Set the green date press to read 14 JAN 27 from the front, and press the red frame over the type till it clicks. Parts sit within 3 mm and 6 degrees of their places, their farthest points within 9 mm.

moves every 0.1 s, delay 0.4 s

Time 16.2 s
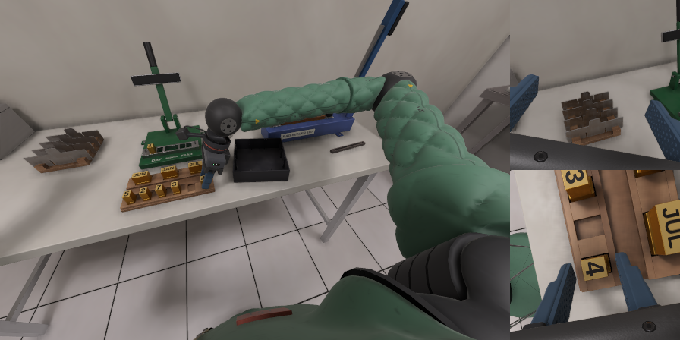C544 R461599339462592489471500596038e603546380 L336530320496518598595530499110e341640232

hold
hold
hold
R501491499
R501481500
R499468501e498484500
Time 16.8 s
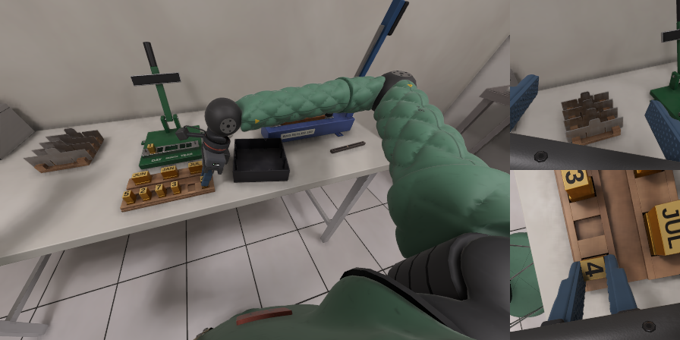C544 R461599339462592488471500596021e603546380 L336530320496518598595530499110e341640232

R496461503e494479500
R483466513
R470478523
R462491530
R460497532
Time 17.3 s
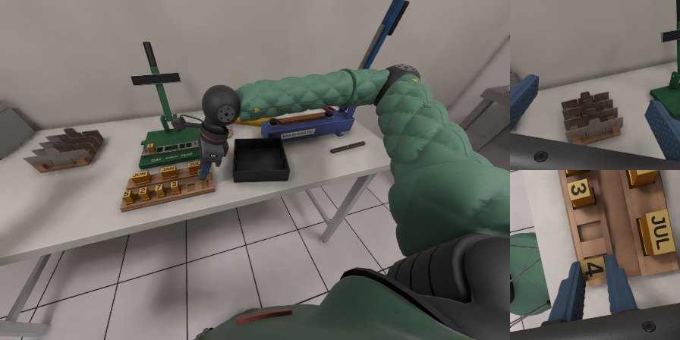C544 R460588340462592489471500596021e602540380 L336530320496518598595530499110e341639232

R459499533e461502509
R460498532e462501508
R460498531e462502507
R460498531
R461499531
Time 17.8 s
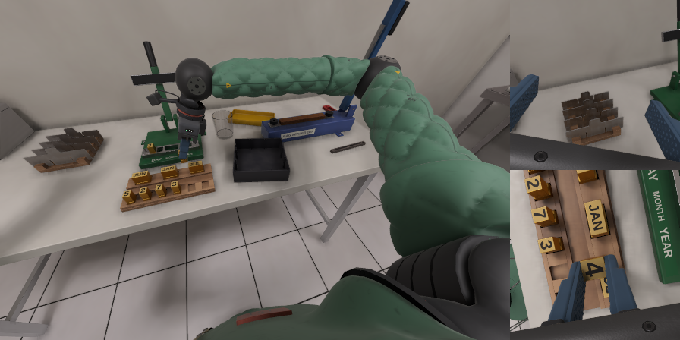C544 R441583355463592488471501596021e585538384 L336530320496518598595530499110e341639232

R461500532
R466507528
R473514521
R486518511
R496516504
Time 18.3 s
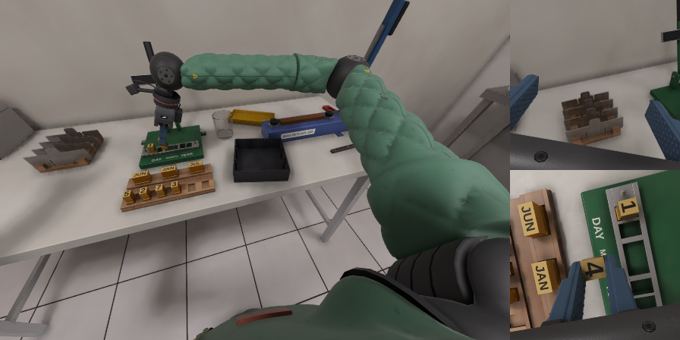C544 R422583370463592488471501596021e570538387 L337530320496518598595530499110e341639232

R502509500
hold
hold
hold
R500502499
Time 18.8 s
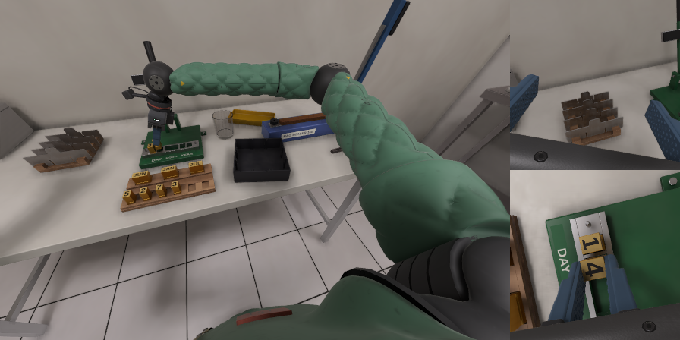C544 R412591378462592488471500596021e560543387 L337530320496518598595530499110e341639232

R500504499
R501505499
R502505499
R502507499
R501507499
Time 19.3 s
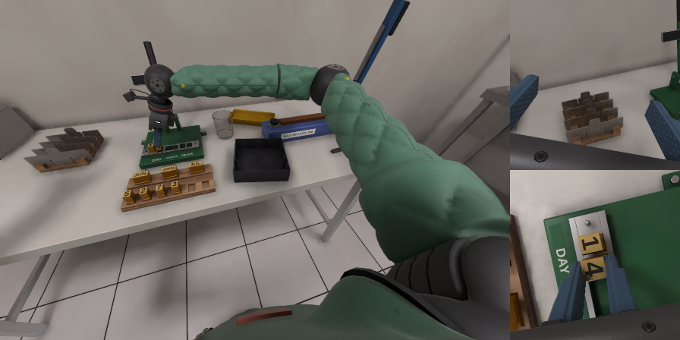C544 R412592378462592489471500596021e559544388 L337530320496518598595530499110e341639232

R501504499
hold
hold
R501500499500500500521
R501499499
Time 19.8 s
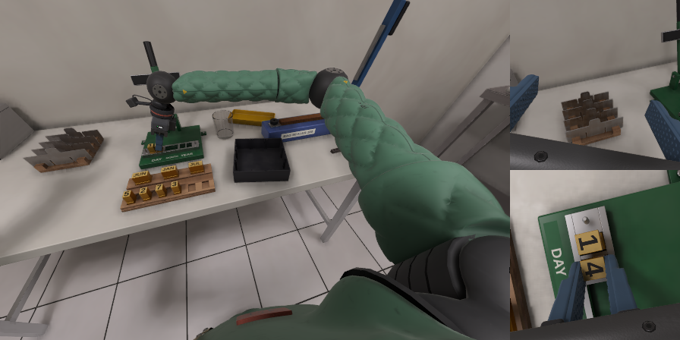C544 R412596378462592489471500596021e559546388 L337530320496518598595530499110e341639232

hold
hold
hold
hold
hold
R501491500e496496500
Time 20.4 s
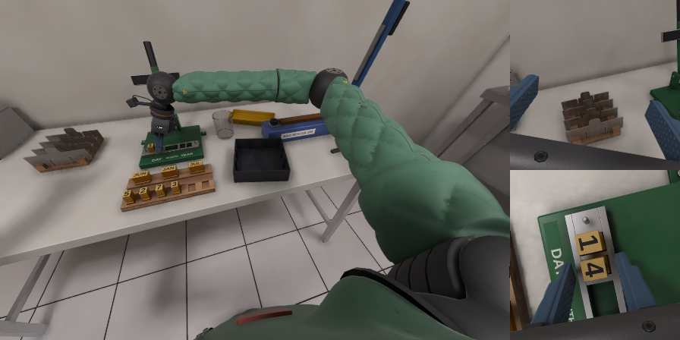C544 R412596377462592488471500596042e559546388 L337530320496518598595530499110e341639232

R502482499
R504471494
R508468488
R516478477
R523494466500501501500
R527503459
R527505458499500501500e519503499
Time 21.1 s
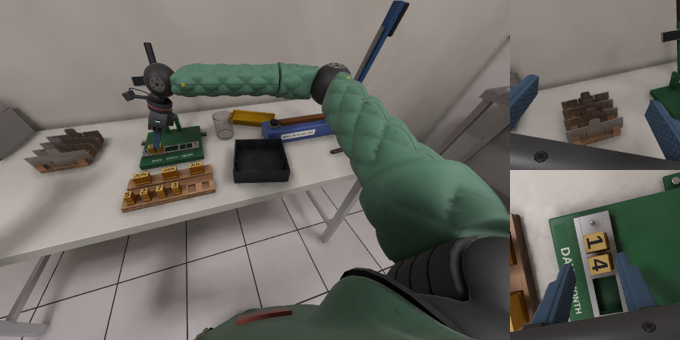C544 R413588376462592489471500596042e560543387 L337530320496518598595530499110e342640232

R525507461499500501500e518503499
R522507466
R517507476
R511507484
R506505492
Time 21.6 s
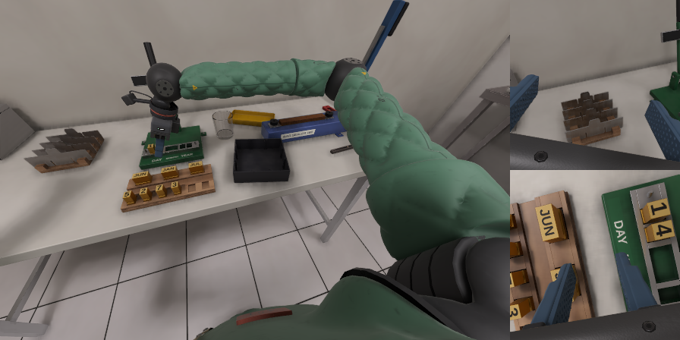C544 R424586358460591489472500596042e569539387 L337530320496518598595530499110e341639232

hold
hold
R501498500500499501500
hold
hold
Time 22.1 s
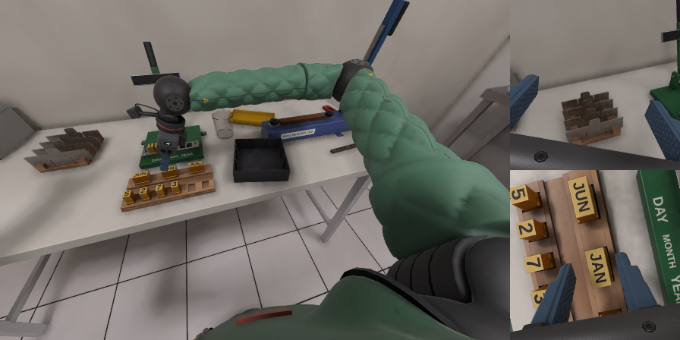C544 R430590349460591489472500596042e574541386 L336530320496518598595530499110e341639232

R501504499
R501510499
R501514500
R501514500
R501514499
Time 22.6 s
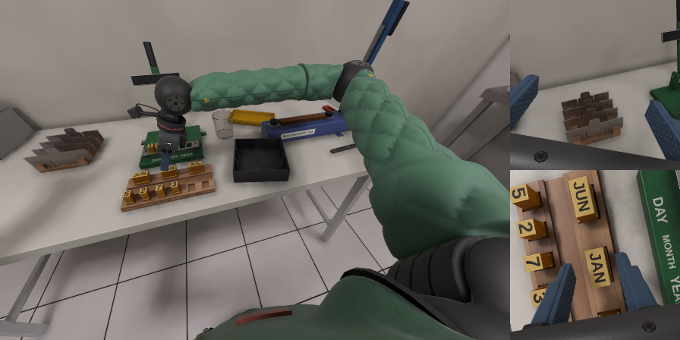C544 R430591349460591488471500596042e574542387 L337530320496518598595530499110e341639232

R501511499
hold
hold
hold
R501499499500500500460
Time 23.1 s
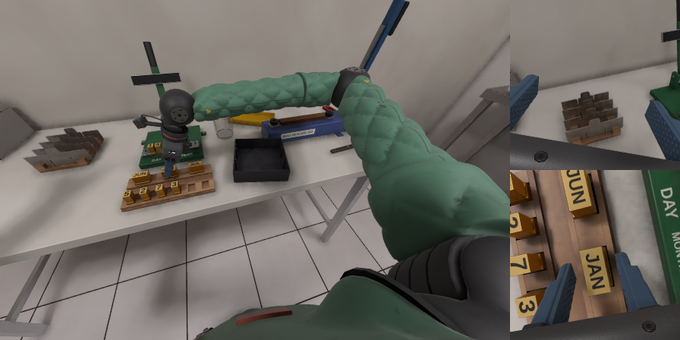C544 R430598349460591488471500596042e574546387 L337530320496518598595530499110e341639232

R501499499500500500460
R501499499500500500460
R502498500500500500466
hold
hold
R501498499
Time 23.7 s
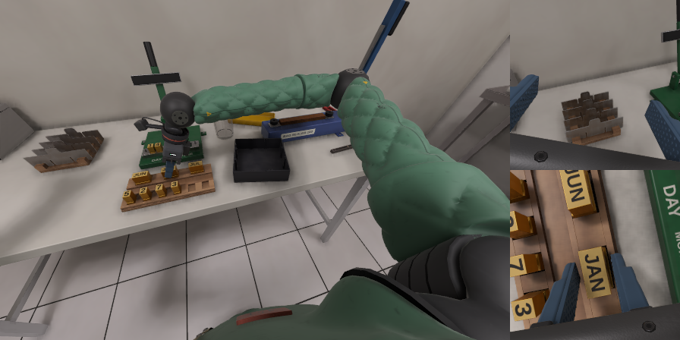C544 R430599349460591488471500596022e574546387 L337530320496518598595530499110e341639232

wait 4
R501490499e497495500
R501479500
R500465503
R499459508
R494466525
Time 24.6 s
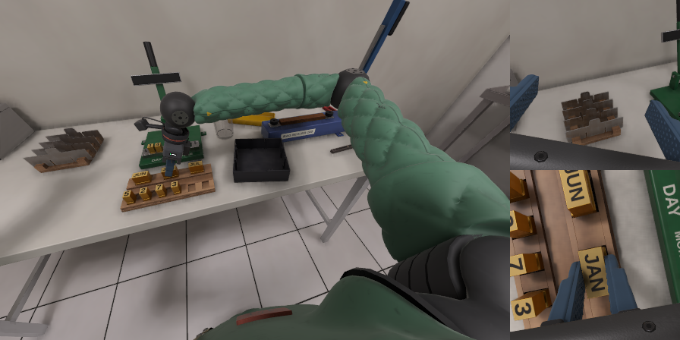C544 R430598349460591488471500596022e574545387 L337530320496518598595530499110e341639232

R489480542e493496500
R485492552
R485498551
R487505546
R491513535
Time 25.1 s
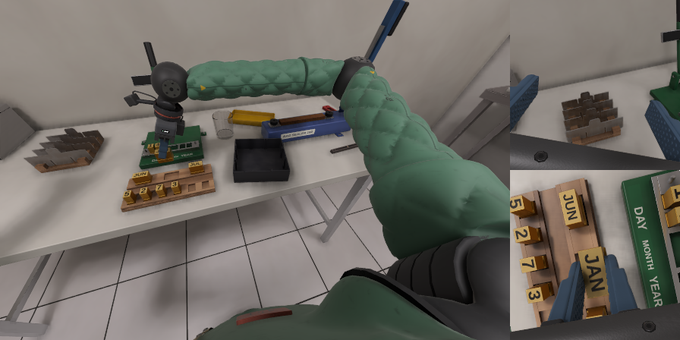C544 R428583357460591488471500596022e574539387 L337530320496518598595530499110e341639232

R495518521
R499517507
R501510500
hold
hold
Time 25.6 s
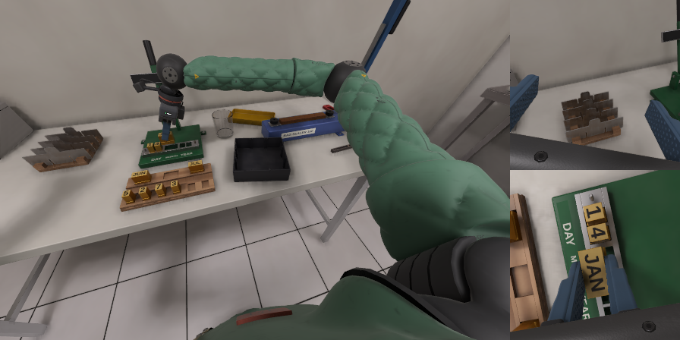C544 R421587380460591488471501596022e569543387 L337529320496518598595530499110e340639232

hold
R501501499
R501504499
R501505499
R501505499
R501506499e496504501
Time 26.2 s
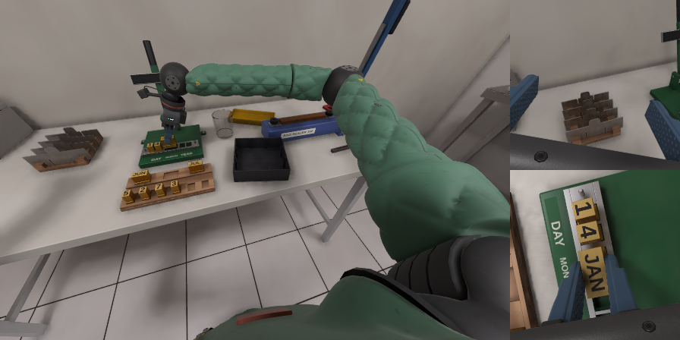C544 R421590380460591488471500596022e569545387 L337529320496518598595530499110e340639232

R501507499 Le504502500
hold
hold
hold
hold
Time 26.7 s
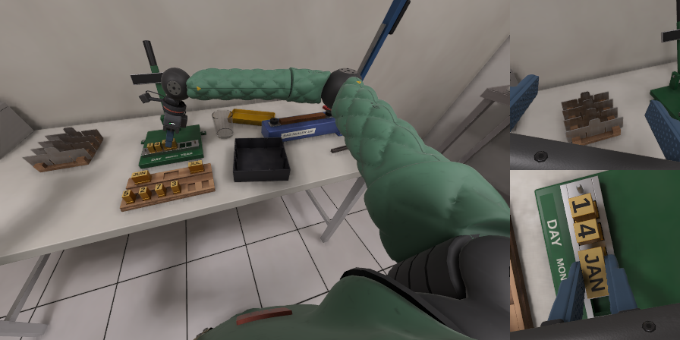C544 R421595380460591488471500596022e569547387 L337530320496518598595530499110e341639232

R501499499500500500521
hold
hold
hold
hold
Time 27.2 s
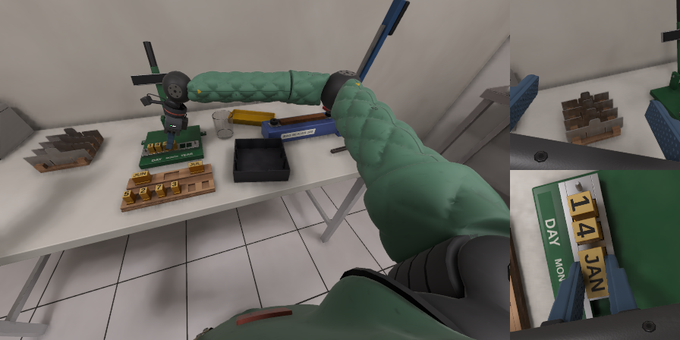C544 R420596380460591488471500596022e569548387 L337530320496518598595530499110e341639232

hold
R501489500e498494500
R501479498e496491500
R501468489e496488500
R501467477e495484499
R502479462e493487499
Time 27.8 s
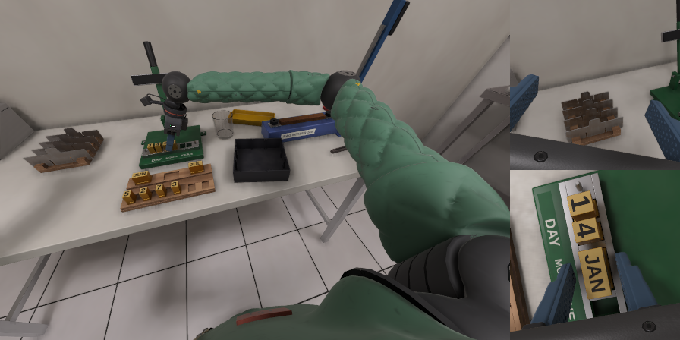C544 R420595380460591488471500596043e569546387 L337529320496518598595530499110e341639232

R501495451
R501501446
R501504445
R501504444
R501504445
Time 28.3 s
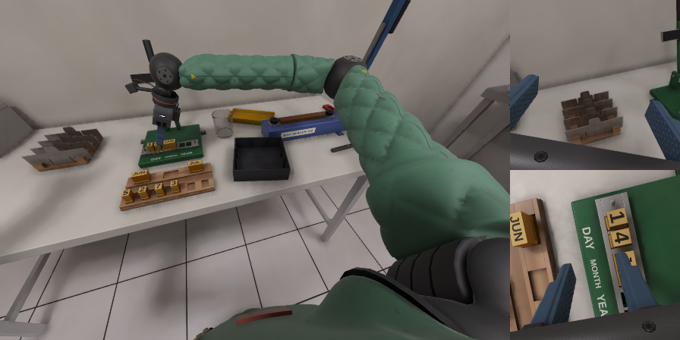C544 R420583366460591488471500596043e568538387 L337529320496518598595530499110e340638233

R501505448e482497501
R501506451
R501506465
R501507477
R502503489
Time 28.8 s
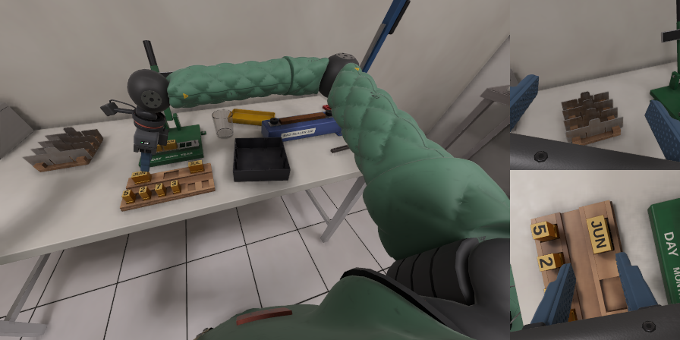C544 R420587337460591488471500596043e561536387 L337529320496518598595530499110e341639232

hold
hold
hold
R500505499
R500511499
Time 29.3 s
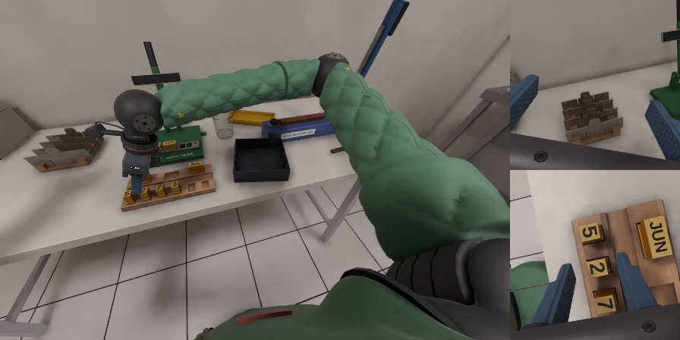C544 R421590327460591488471500596043e556537387 L337530321496518598595530499110e341639232

R501514500
R501515500
R501514499
R501511499
hold
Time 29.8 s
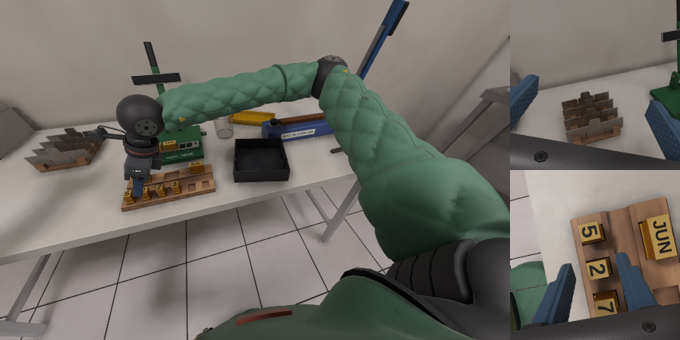C544 R420594327460591488471500596043e556539387 L337530320496518598595530499110e341639232

hold
R501499499500500500460
R501499499500500500460
R501499499500500500460
R501498500500500500468
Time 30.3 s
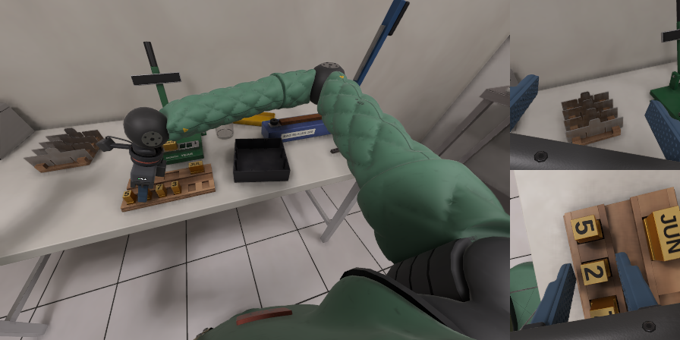C544 R420599327460591488471500596043e556543388 L337530320496518598595530499110e341639232

hold
hold
hold
hold
R502490499
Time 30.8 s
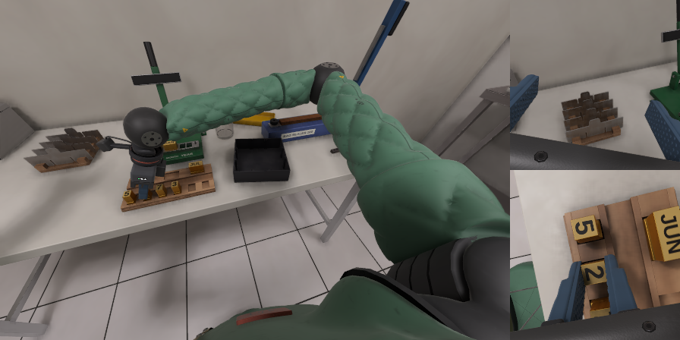C544 R420599327460591488471500596021e556543388 L337530320496518598595530499110e341639232

R502479500e500488499
R502465503
R503457509
R506467526
R509482544
R511494553
R511498556e525510500
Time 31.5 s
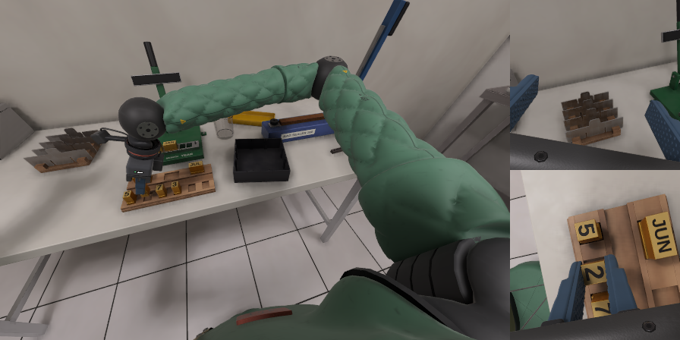C544 R420592327460591488471500596021e556538387 L337530320496518598595530499110e341639232

R510499554e519507499
R510498554
R511498554
R511500554
R510506547
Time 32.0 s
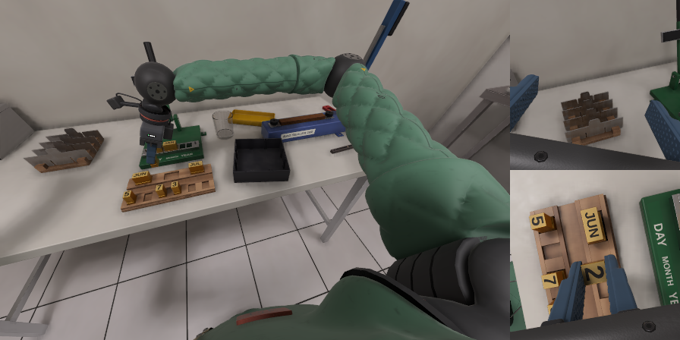C544 R425583352460591487471501596021e570537386 L337530320496518598595530499110e341639232

R508513539
R505518522
R502518508
R501511500e496507501
Re496502501
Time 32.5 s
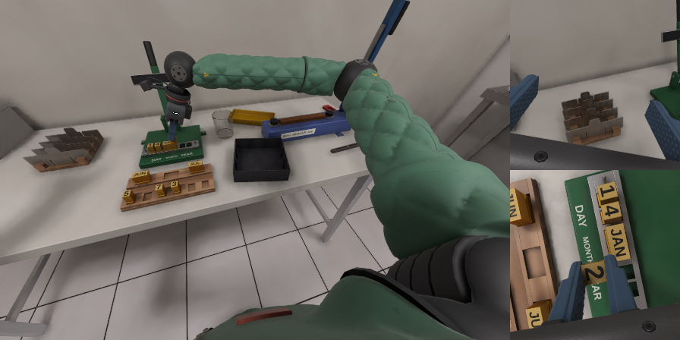C544 R429584379460591487471501596021e578543386 L337529320496518598595530499110e341639232

Le503502501
Re496501500
Le498503502
Re495502501
hold
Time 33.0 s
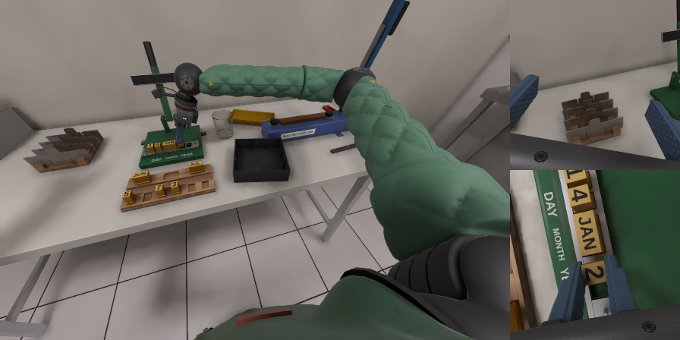C544 R430592383460591488471500596021e578547386 L337531320496518598595530499110e342641232

hold
hold
hold
R501501499
R501504499
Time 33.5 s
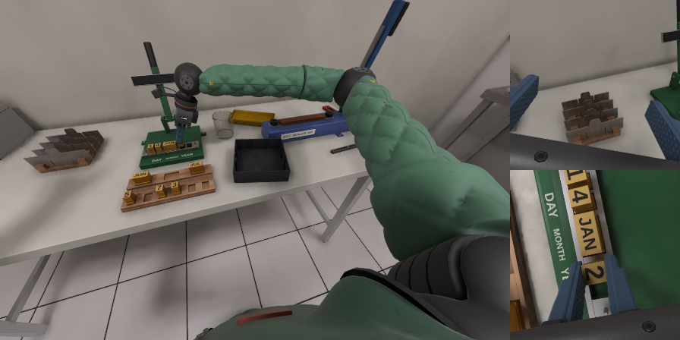C544 R430591383460591488471500596021e578546386 L337530320496518598595530499110e341640232

R502505499
R502505499
R501506499
R501507499
R501505500
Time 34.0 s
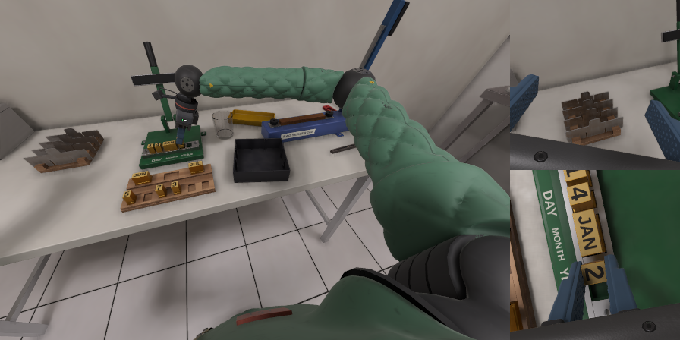C544 R430593383460591488471500596021e578546386 L337530320496518598595530499110e341640232

hold
hold
R501499499500500500521
R501498499
hold
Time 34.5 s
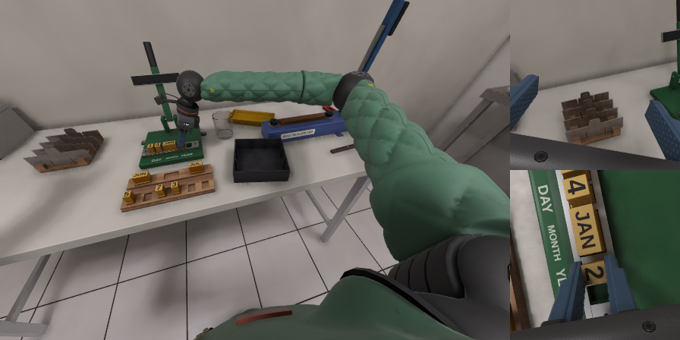C544 R430596383460591488471500596021e578548386 L336530320496518598595530499110e341640232

hold
hold
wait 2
R501490500
R501480498
R502470489
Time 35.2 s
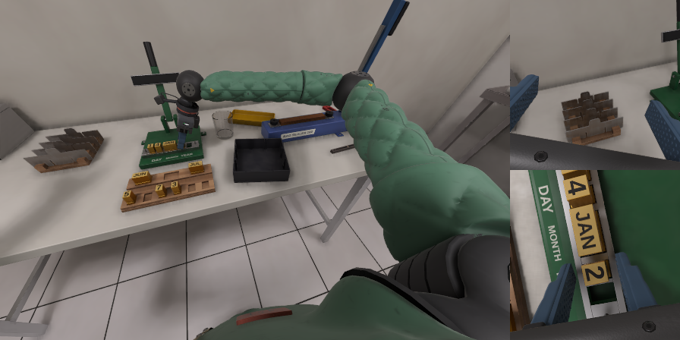C544 R430596383460591488471500596042e578548386 L337530320496518598595530499110e341640232

R502468478e497482499
R502478464e496487500
R502493451e495496501
R502502445e491498501
R502506444500500500500
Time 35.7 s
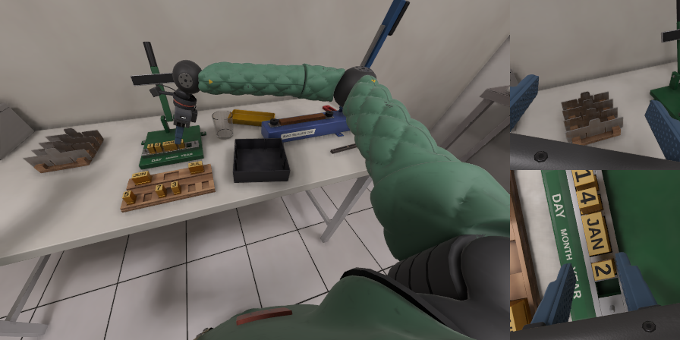C544 R430585379460591488471500596042e578542386 L337529320496518598595530499110e341639232

R502504447
R502504446
R502505447
R502505452e483499502
R502506464e485498501
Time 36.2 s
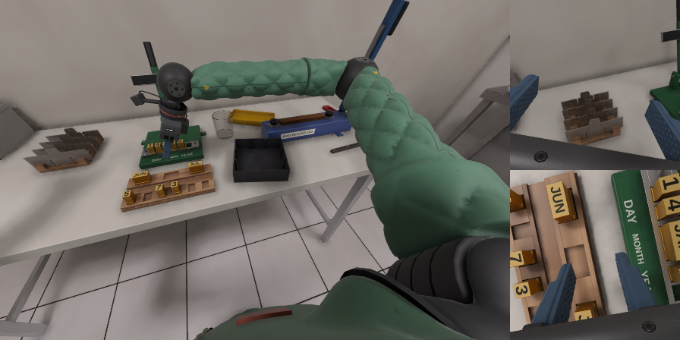C544 R430586355460591488471500596042e576539386 L336530320496518598595530499110e341640232

R502506478e490503501
R502504489
hold
hold
hold
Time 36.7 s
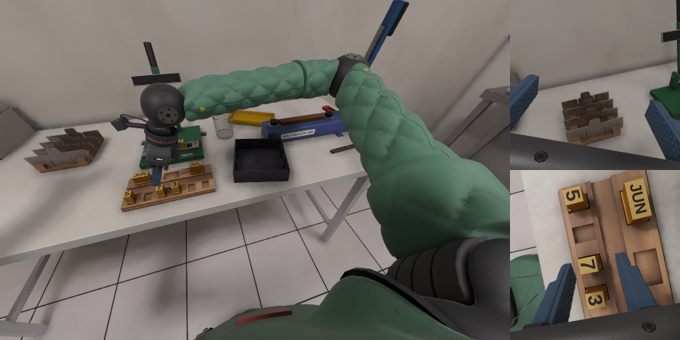C544 R431589331460591488471500596042e569537387 L337530320496518598595530499110e341639232

R501504499
R501510499
R501515499
R501515499
R501514499
R501511499
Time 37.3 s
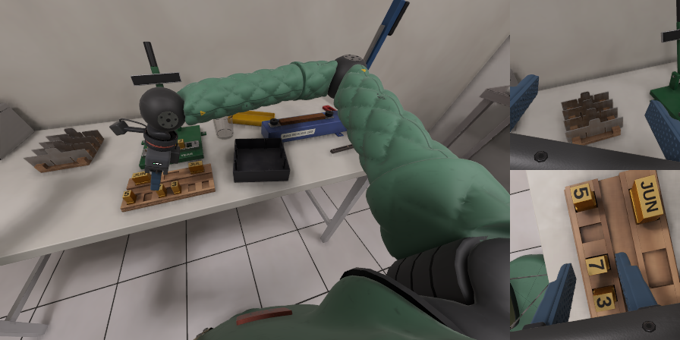C544 R431591330460591488471500596042e568539387 L337530320496518598595530499110e341639232

R501505499
hold
hold
R501499500500500500460
R501499500500500500460
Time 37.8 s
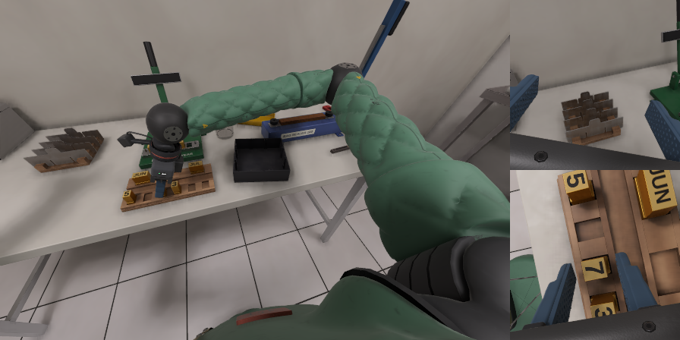C544 R431599330460591488471500596042e568544387 L337530320496518598595530499110e341639232

R501499499500500500460
hold
hold
hold
hold
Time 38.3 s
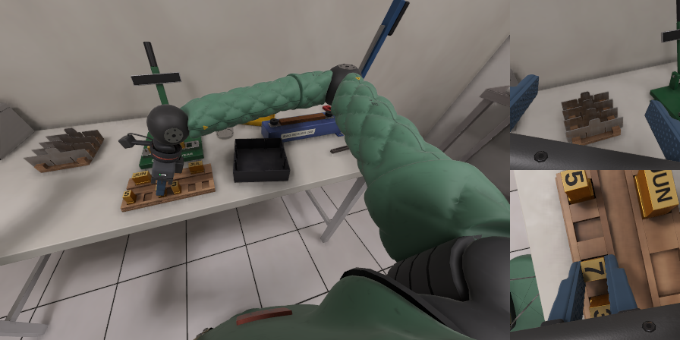C544 R431599330460591488471500596021e568544387 L337530320496518598595530499110e341639232

hold
R502490499
R502479500e500489499
R501465503e500481498
R502459508
R504467525
R506481542
R507493552
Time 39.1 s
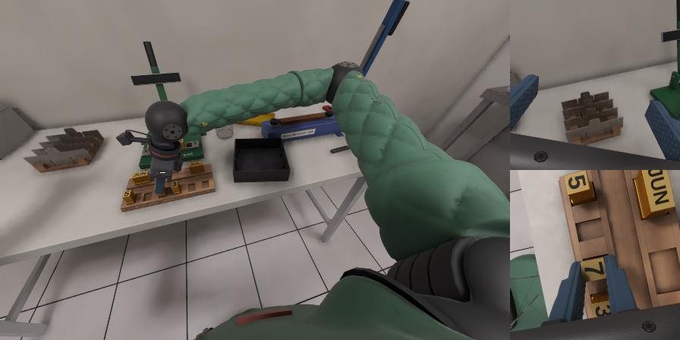C544 R431595330460591488471500596021e568541387 L337530320496518598595530499110e341639232

R506496555e519509499
R506498554e515508499
R506499554e512508499
R507499553e509508499
R507500553
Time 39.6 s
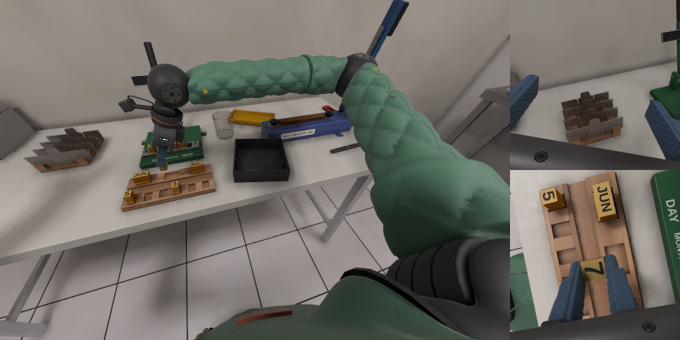C544 R433583349460591488471501596021e578538386 L337530321496518598595530499110e341639232

R506506547
R505514538
R503518522
R502517507
R501510499
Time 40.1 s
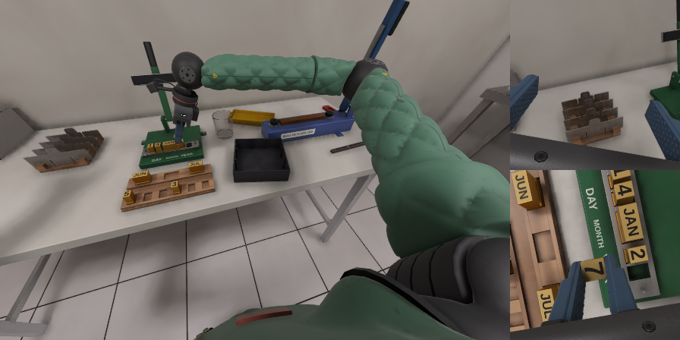C544 R435583375461591488471500596021e583540385 L336530320496518598595530499110e341639232

hold
hold
hold
R501501500
R502504500
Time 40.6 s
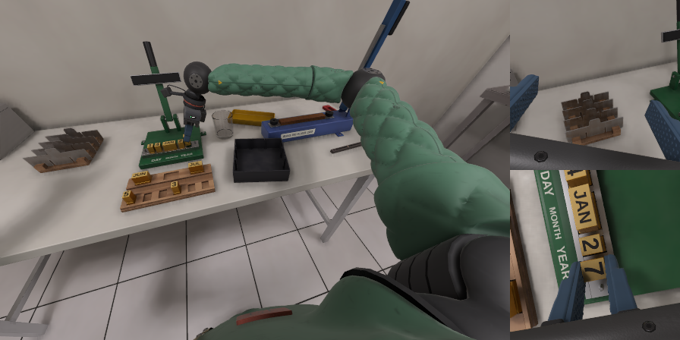C544 R436591385461591488471500596021e584546385 L336530320496518598595530499110e341639232

R502505499
R502505499
R501507499
R501507499
R501504499
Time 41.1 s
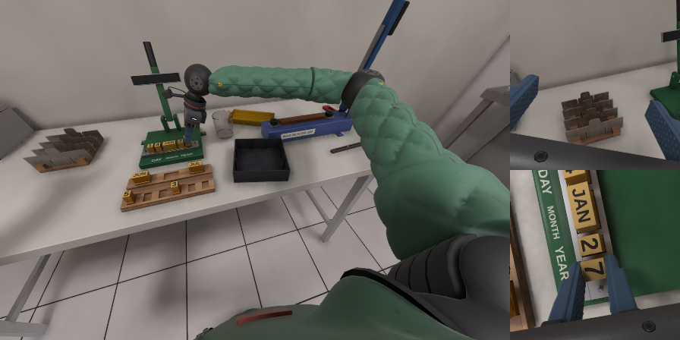C544 R436593385460591488471500596021e584547385 L336530320496518598595530499110e341639232

hold
hold
R501499499500500500521
hold
R501498499
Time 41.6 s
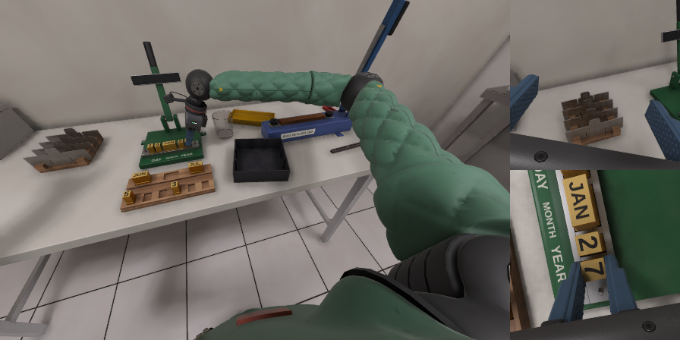C544 R436596385460591488471500596021e584548385 L336530320496518598595530499110e341639232

hold
hold
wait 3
R501489500
R502478500e498489500
R506463499500502500500
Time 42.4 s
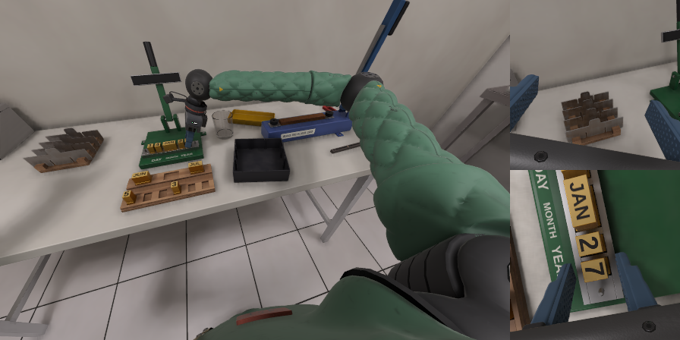C544 R436596385460591488471500596042e584548385 L336530320496518598595530499110e341639232

R513455498500504500500
R528461498500509500500
R544473499500514500500
R554486499500517500500
R557492498500518500517e551496482
